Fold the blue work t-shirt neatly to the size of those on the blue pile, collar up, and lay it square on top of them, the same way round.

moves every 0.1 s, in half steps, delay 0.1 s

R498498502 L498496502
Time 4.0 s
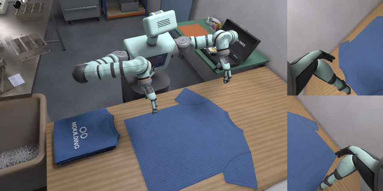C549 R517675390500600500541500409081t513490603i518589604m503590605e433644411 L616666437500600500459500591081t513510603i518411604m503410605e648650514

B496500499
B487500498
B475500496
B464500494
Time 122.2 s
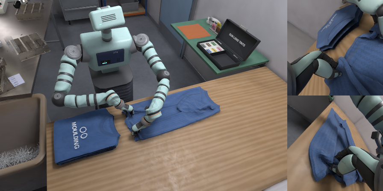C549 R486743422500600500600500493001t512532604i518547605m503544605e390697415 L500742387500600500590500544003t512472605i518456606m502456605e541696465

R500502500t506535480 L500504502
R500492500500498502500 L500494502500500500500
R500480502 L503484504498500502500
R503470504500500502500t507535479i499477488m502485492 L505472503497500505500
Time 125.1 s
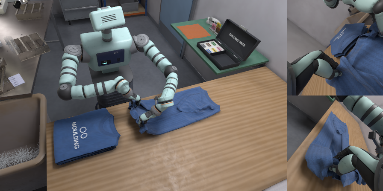C549 R496719426486599500599514496001t512531604i518546605m502544606e405677411 L509719390483598491588519544003t513472605i518456606m505456605e553691471

R533450516500496512500 L535452514493500516500
R535452516500496512500 L535452514493500518500
R533458516500496512500i498477487 L533456514493500516500
R531462517498498513500 L531462515492502514500
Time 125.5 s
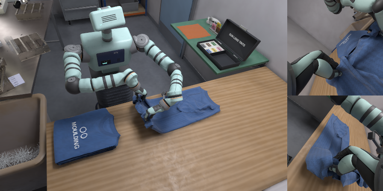C549 R504709429476597500597524499001t512531604i518546605m502544606e418667414 L517709392471595486585532542003t513472605i518456606m505456605e558690476

R527468513498498511500 L527468513494502513500
R520474511499498508500 L522474510496500511500
R509484506 L511486506
Rt506537478
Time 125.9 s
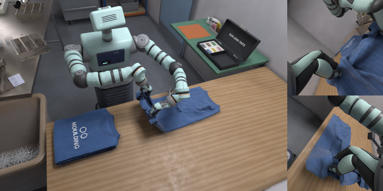C549 R509703431469595499595531500001t512531604i518545605m502544606e428660419 L523703394463591482582541541003t513471605i518456606m505456605e562690480

R496496501500500500500
hold
L496496503498500500500
hold
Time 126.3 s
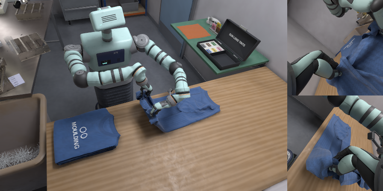C549 R509703431469595499595531500001t512531604i518545605m502544606e428660419 L523703394463591482582541540003t513471605i518456606m505456605e562690480

hold
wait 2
R496498501 L496496501
R494498501 L496496501
L496496501
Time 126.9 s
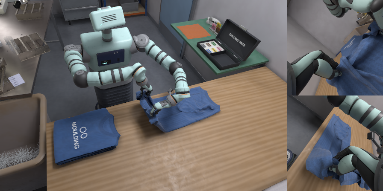C549 R509703431469595499595531500001t512531604i518545605m502544606e428660419 L523703394463591482582541540003t513471605i518456606m505456605e562690480

R496496501
hold
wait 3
B500505500
B500515500
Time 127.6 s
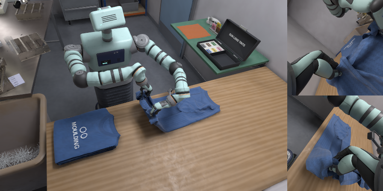C549 R509703431469595499595531500001t512531604i518545605m502544606e428660419 L523703394463591482582541540003t513471605i518456606m505456605e562690480

B500525500
B500535500
B500544500
B500552500
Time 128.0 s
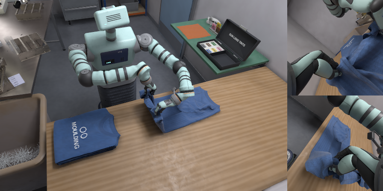C549 R517703434469595499595531500001t512531604i518545605m502544606e438660422 L531703397464591482582541540003t513471605i518456606m505456605e571690483

B500557501
B500562501
B499565501
B499567500
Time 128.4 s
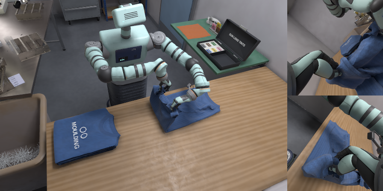C549 R541703443469595499595531501001t512531604i518545605m502544606e461660431 L555703406463591481582541540003t513471605i518456606m505456605e594690492

L499496504 B500566500
B500564501
B500560501
B500555500
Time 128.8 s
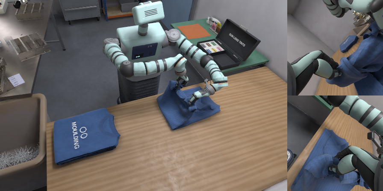C549 R569703454468595499595532501001t512531604i518545605m502544606e488660441 L583703417463591481582541540003t513471605i518456606m505456605e622690503

B500548500
B500540500
B500531500
B500521500
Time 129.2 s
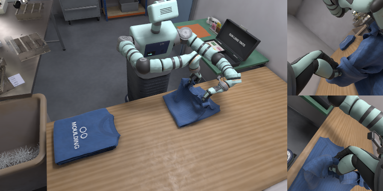C549 R590703461468595499595532501001t512531604i518545605m502544606e508660449 L604703425463591481582541540003t513471605i518456606m505456605e642690510

B500510500
hold
hold
hold
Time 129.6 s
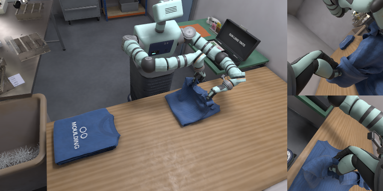C549 R595703463469595499595531501001t512531604i518545605m502544606e513660451 L609703427463591481582541540003t513471605i518456606m505456605e647690512

hold
R503498504
hold
hold
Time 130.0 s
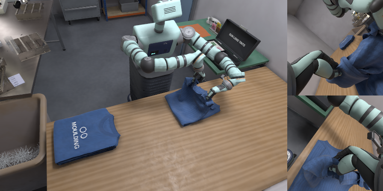C549 R595703463469595499595531501001t512531604i518545605m502544606e514660451 L608703427463591481582541541003t513471605i518456606m505456605e647690512

hold
hold
L496496503
hold
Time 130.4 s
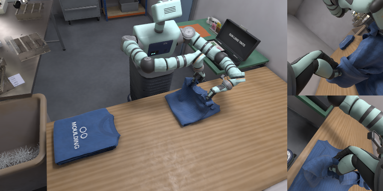C549 R594703463469595499595531501001t512531604i518545605m502544606e514660451 L608703426463591481582541540003t513471605i518456606m505456605e647690512

R501502504 L501502504498500502500
R505510505500498502500 L507510505497500507500
R512518508501496504500 L514518508496500509500
R516524507499496506500 L518526509494500511500
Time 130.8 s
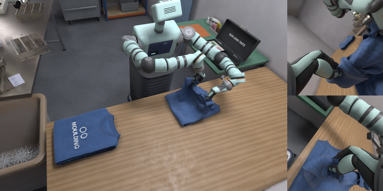C549 R595704464468595499595532501001t512531604i518545605m502544606e515661451 L609704427461590480581543540003t513471605i518456606m505456605e648692513

R518530509499496506500 L518530509492500514500
R518532511501496506500 L518532511493500516500
R518534511499496508500 L520536511493500516500
R520536511499494508500 L520538511491500518500
